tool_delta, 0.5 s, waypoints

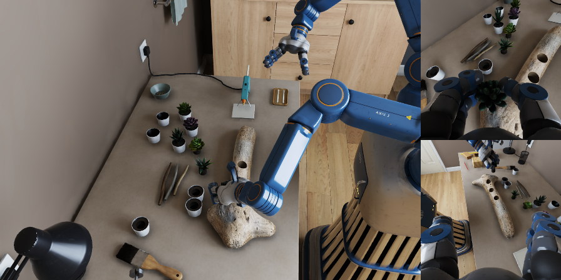R 240 693 1086, -39 59 -71, -87 1 48, 115, tips 0 -72 116, 15 70 117, -15 70 117. L -1 858 676, -48 59 65, 84 8 54, 22, tips 0 23 116, 15 -20 116, -16 -24 118. Camera 1027, -3 69 72, 100 5 0

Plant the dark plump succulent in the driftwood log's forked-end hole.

R500500500 L488568508474503515485t500496498i500500500m502507498
